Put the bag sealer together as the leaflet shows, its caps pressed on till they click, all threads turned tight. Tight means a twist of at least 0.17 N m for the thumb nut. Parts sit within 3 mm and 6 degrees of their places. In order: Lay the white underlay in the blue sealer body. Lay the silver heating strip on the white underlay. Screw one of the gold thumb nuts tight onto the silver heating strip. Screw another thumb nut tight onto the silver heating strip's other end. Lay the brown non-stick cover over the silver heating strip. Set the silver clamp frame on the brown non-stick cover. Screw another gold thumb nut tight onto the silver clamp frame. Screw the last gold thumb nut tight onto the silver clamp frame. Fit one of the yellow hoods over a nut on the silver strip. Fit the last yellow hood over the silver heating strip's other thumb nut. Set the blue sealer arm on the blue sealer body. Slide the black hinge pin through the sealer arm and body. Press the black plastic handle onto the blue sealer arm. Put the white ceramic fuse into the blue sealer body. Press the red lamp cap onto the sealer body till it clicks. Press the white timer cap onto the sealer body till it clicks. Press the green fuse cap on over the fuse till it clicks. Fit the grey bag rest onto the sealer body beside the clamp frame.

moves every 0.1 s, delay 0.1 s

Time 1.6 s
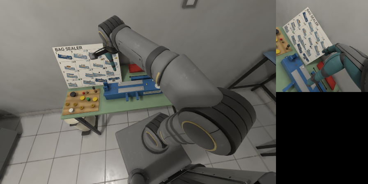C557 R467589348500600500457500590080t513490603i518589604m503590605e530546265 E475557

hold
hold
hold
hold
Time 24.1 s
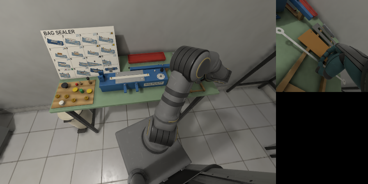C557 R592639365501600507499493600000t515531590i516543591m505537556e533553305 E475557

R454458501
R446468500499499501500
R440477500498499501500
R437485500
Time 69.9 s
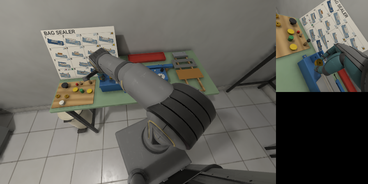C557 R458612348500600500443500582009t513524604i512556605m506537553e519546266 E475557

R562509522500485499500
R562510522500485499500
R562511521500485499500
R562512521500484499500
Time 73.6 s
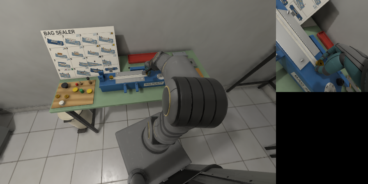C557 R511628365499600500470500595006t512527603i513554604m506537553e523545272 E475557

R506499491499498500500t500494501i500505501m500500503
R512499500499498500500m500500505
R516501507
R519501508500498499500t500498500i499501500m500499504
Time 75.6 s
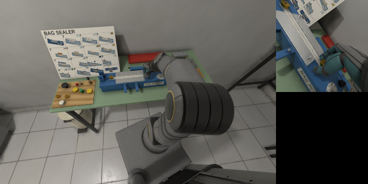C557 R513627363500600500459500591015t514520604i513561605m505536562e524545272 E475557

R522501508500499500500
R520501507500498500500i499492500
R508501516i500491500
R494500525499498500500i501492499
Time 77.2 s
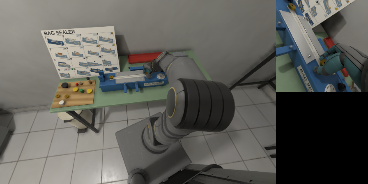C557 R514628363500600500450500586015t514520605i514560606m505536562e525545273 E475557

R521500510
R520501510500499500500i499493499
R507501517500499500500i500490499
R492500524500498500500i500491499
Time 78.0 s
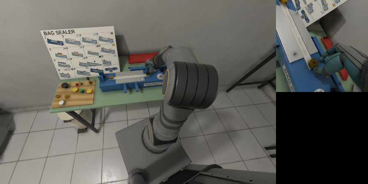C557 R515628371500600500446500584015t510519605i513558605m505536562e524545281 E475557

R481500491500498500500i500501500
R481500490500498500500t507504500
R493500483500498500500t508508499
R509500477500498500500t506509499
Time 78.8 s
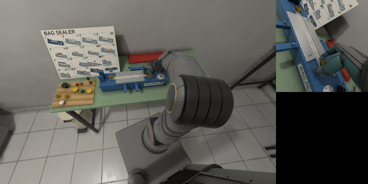C557 R515627363500600500441500581016t514520604i514561606m505536562e526545275 E475557

R520500512500498500500
R519501512i499493499
R505501518i499490499
R490500524500499500500i500491499
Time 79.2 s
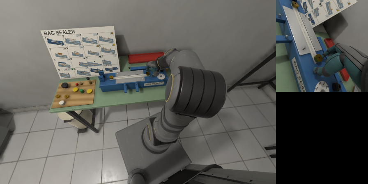C557 R520628367500600500440500580017t513519604i513562605m505536562e525545280 E475557

R485500521i500498500
R491500512i500501500
hold
R500500501500500500500
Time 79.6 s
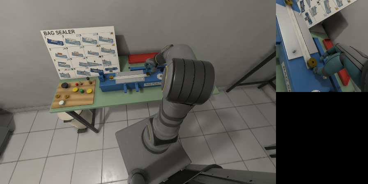C557 R516628373500600500439500579015t513519604i513558605m505536562e524545285 E475557

hold
R499500500
R496500495500499500500
R492500491500498500500
R489500488
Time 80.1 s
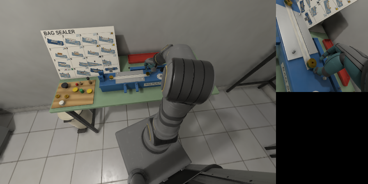C557 R515628372500600500438500579015t511519604i513559605m505536562e524545284 E475557

R486499488500498500500
R483500489500498500500
R482500489500498500500t507504500
R495500484500498500500t507507500
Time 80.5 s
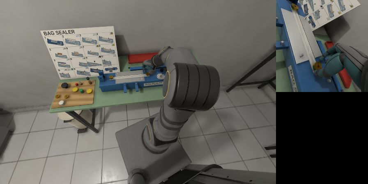C557 R511628368500600500437500577021t509514605i513559605m505536562e524545280 E475557

R511500479500498500500t505508500
R520500486499498500500t500502500
R518500499499498500500
R514500510499498500500t498499500
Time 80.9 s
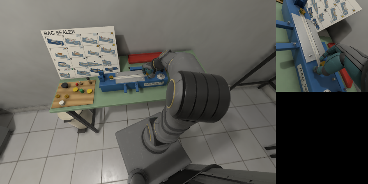C557 R514628363500600500435500576014t515521605i513559605m505536562e525545276 E475557

R515500514500498500500
R519500514t499499500
R518500514500499500500i498493499
R504500518500498500500i499491499
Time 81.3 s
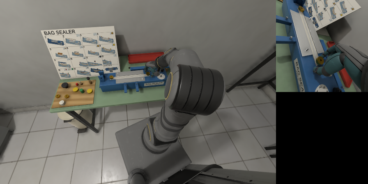C557 R519628367500600500433500574017t513520605i512564606m505536562e525545282 E475557

R487500522i500492499
R479500515500498499500i501498500
R482500501500498499500i501501500
R487500490
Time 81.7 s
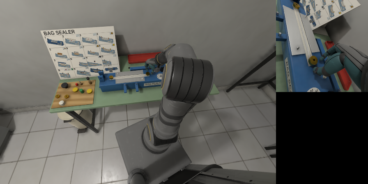C557 R515628372500600499431501573015t513519605i513558605m505536562e524546286 E475557

R487500487500498501500i500501500
R484500487500498501500t504501500
R484500487t507504500
R497500482500498500500t507508499
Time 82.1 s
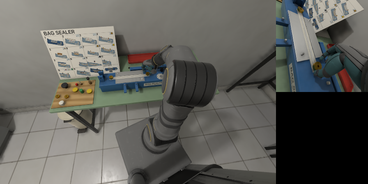C557 R511628368500600500429500571021t509513605i513559605m505536562e524545282 E475557

R513500480500498500500t505508499
R521500488500498500500t500502500
R518500501500498500500
R513500512499498500500t498499500
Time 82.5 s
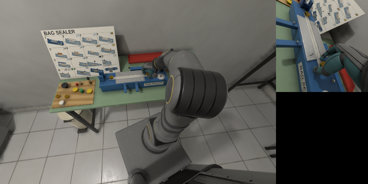C557 R515628363500600500428500569014t514520604i513559605m505536562e525545279 E475557

R513500515500498500500
R517500516500498500500t499499500
R517501515i498493499
R502500518500499499500i499491499
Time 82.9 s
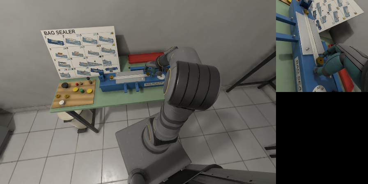C557 R518628367500600500426500567018t513520604i513566606m505536562e525545285 E475557

R485500520500498499500i500492499
R478500512i500498500
R483500499500498500500i500501500
R488500489
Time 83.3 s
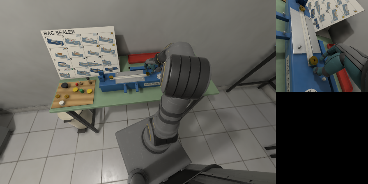C557 R515628372501600499424501565015t513519604i512558605m505536562e523546288 E475557

R488499486500498501500
R485500486500498500500t504502500
R486500486500498500500t506505500
R499500483500498500500t507508500
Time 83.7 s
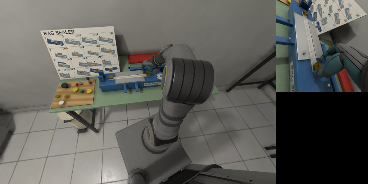C557 R511628367500600500423500564021t510513605i512559605m505536562e524545283 E475557

R515500481t504509499
R522500490500498500500t500502500
R518500503499498500500
R512500513499497500500t498498500
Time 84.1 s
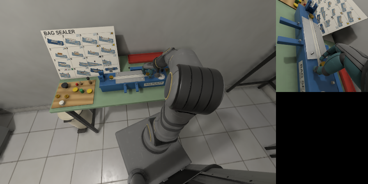C557 R515628362500600501422500562014t514521604i513559605m505536562e525545281 E475557

R512500516
R516500517500499500500i499497500
R515501516500499500500i499493500
R501500518500498500500i500490499
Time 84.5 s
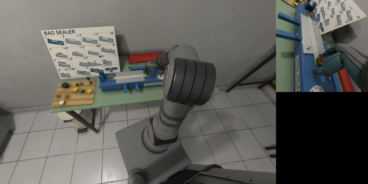C557 R519628367500600499420500560018t513520604i512566606m505536562e524546287 E475557

R483500519500498500500i501492499
R477500510500498500500i500498500
R482500498500498500500i500501500
R489500487i500502500
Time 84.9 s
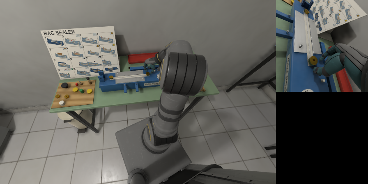C557 R514628372500600499418500558014t512519604i513557605m505536562e523546290 E475557

R490500485500498500500
R487500484500498500500t505502500
R487500484500498500500t507504500
R500500482500498500500t508507500
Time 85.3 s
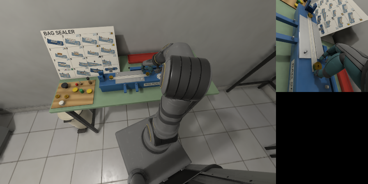C557 R511628367500600500417500556021t509514605i513559605m505536562e523545286 E475557

R517500483500498500500t505508499
R523499493500498500500t500502500
R517500505500498500500t498500500
R511500514500498500500
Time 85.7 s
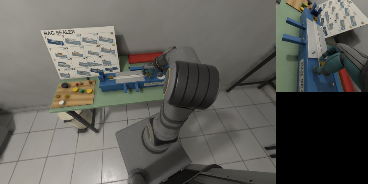C557 R515628362500600500416500554014t515521604i513559605m505536562e524545284 E475557

R509501516500498500500
R509500513t499499500
Ri498494499
Ri499492499
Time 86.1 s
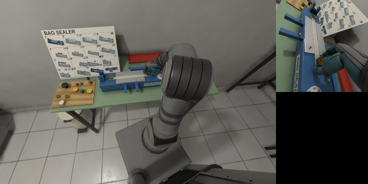C557 R518628367500600500414500551018t513520604i513565606m505536562e524546288 E475557

Ri500490499
Ri501489499
Ri501488499
R502500500i501488499
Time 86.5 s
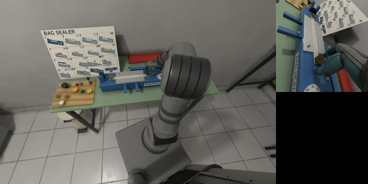C557 R518628367500600500414500552018t513520604i512564606m505536562e524546288 E475557

Ri502487498
Ri502486498
R504500502i502486498
R509500506499499500500i502485497
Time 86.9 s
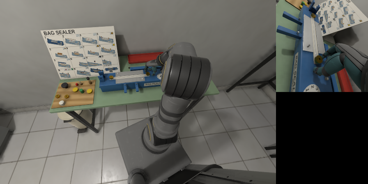C557 R518628367500600500414500552017t513520604i512563606m505536562e524546289 E475557

R506500511i502485497
R491500516500498500500i502486497
R478500513500498500500
R478500503i500502501
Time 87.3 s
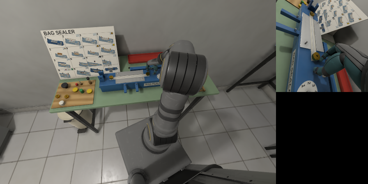C557 R517628371500600500414500551010t513520604i514549603m505536562e523547293 E475557

R486500492500498500500i499509502
R492500485500498500500i499510502
R490500483500497500500t503501500
R487500483t506503500
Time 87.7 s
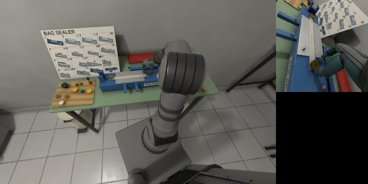C557 R512628369500600500412500548018t508516604i513557605m505536562e523546290 E475557

R493500484500498500500t507506500
R509500483500498500500t507509499
R522500488500498500500t502505500
R522500499500498500500t499501500
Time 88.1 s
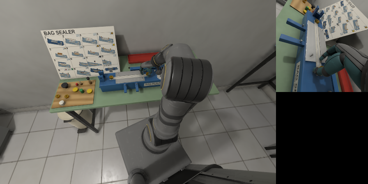C557 R514628362500600500411500546013t515521604i513559605m505536562e524545285 E475557

R514500510499498500500t498499500
R508500516499498500500
R510500519500498500500t499499500
R514500520
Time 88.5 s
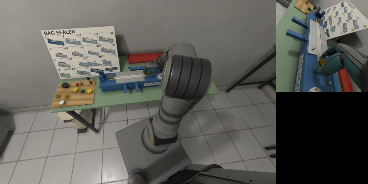C557 R517628366500600499410500543018t513520604i514565606m505536562e524546291 E475557

R508500519500499500500i499492499
R490500518500499500500i500491499
R477500512500498500500i500494499
R478500501i500499500
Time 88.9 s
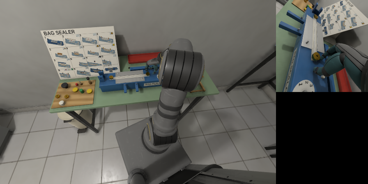C557 R516628372500600499409500541014t513520604i513558605m505536562e523548296 E475557

R487500490500498500500i500501500
R493500484500498500500
R492500482i500501500
R489500482500498500500t506502500
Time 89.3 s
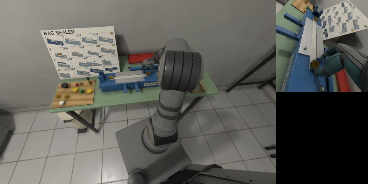C557 R512628368500600500408500539018t505516604i513559605m505536562e522547292 E475557

R491500482500498500500t510504500
R501499487500498500500t510508500
R511500496500498500500t504506499
R515500508500498500500t500501500
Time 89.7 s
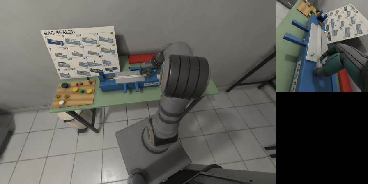C557 R512628363500600500407500537014t515520604i513559605m505536562e523546288 E475557

R512500515500498500500t498499500
hold
R503500506t498499500
hold
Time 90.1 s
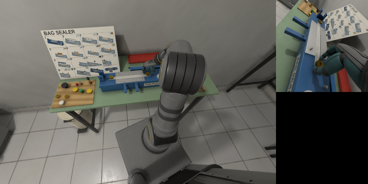C557 R515628367500600500406500535015t514520604i513559605m505536562e523547293 E475557

hold
Rt500504500i500496500
hold
Rt500504500i500496500
Rt500504500i500501500
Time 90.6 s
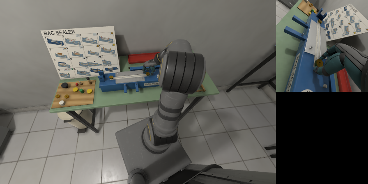C557 R515628367500600500407500535011t513523604i513557606m505536562e523547293 E475557

Rt500499500i500499500
Rt500508498i501490497m500500499
Rt501517494i503479493m500500498
Rt502525490i504473489m500500497
R500499500500505500500m500500497
R500499500500516500500m500500497
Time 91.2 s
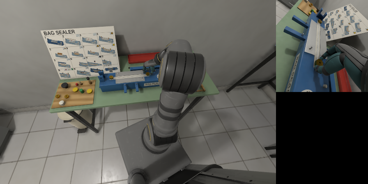C557 R515628367500600500407500536007t513525604i514555605m505536560e523547292 E475557

R500499500500527500500m500500497
R500499500500533500500t503524490
R500499500500534500500m500500497
R500499501500534500500
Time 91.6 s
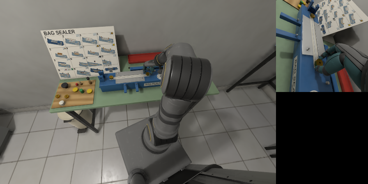C557 R515628367500600500422500562007t510526604i516554605m505536557e524545284 E475557

R501499501500535500500t508524490m500500498
R501500501500535500500
R501499501500530500500t511524490m500501498
R501499501500519500500
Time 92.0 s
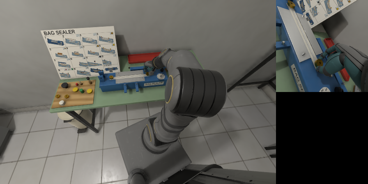C557 R515628367500600500457500590006t508526603i517554605m505536554e525545276 E475557

hold
Rt512524490m500501499
hold
hold
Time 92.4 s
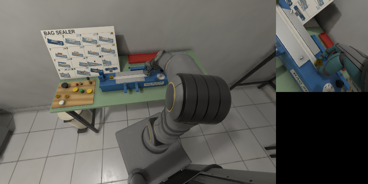C557 R515628367500600500464500593007t509526604i517554605m505538553e525545275 E475557

R500499500500509500500t512528487i501473487
R500499500500519500500t512531485i502470485
R500499500500526500500t513531484i503470484
R500500501500527500500i504470485
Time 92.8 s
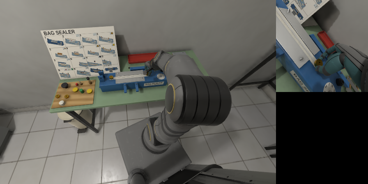C557 R515628367500600500480500598008t511525604i514554605m505538552e524545273 E475557

R501499501500519500500
R501499500500511500500i505471486
hold
R500500500
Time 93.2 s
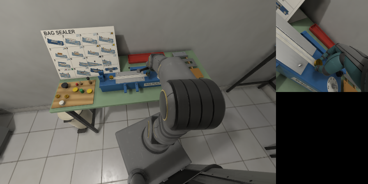C557 R515628367500600500496500600008t512525604i514554605m505538552e521545272 E475557

hold
hold
R500499500500511500500t511533482i505469484
R500499501500520500500t511534481i506468483
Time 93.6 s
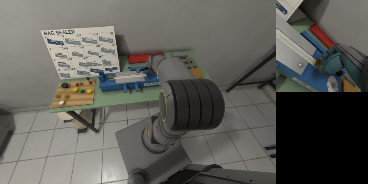C557 R515628367500600500499500600008t512525604i514554605m505538552e521545272 E475557

R500499501500520500500
hold
Rt512535481
hold
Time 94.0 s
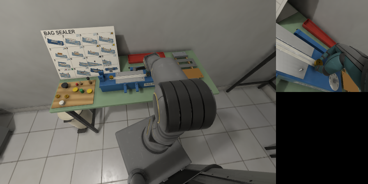C557 R515628367500600500515500599008t512525604i513554605m505538552e518545272 E475557

hold
Rt507519493i502483494
Rt500500499i500499500
Rt500499500i500501500
R501500500t501499500i501502500
R501500500500501500500t501499500i500502500
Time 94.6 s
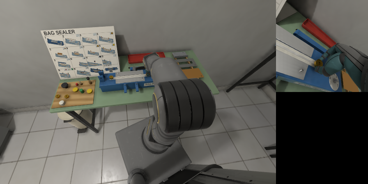C557 R515628367500600500516500599012t510522604i513556605m505538552e518545271 E475557

Rt501498500i500502500
Rt501492500i499507500m500499504
Rm500498506
Rt501495500i500504500m500499507
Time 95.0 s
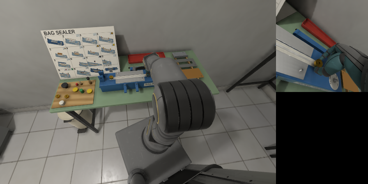C557 R515628367500600500516500599020t512517604i513562605m505537555e518545271 E475557

Rt501499500m500500505
R500497501i500499500m500500504
R500491500m500500503
R500484500
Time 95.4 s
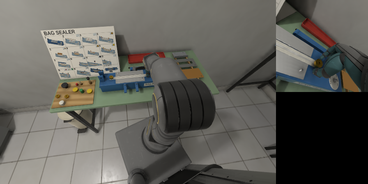C557 R515627367500600500516500599021t513516604i513563605m505536561e518545271 E475557

R500479500
R500480501
hold
hold
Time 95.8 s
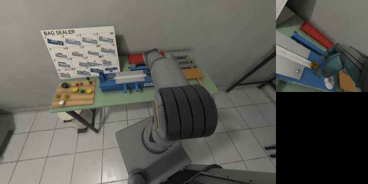C557 R515621367500600500516500599021t513516604i513563605m505536562e518546268 E475557

hold
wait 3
Rt500495501i500508500m500501504
Rt500479501i501524497m499510521
Rt500464494i502534492m498539534
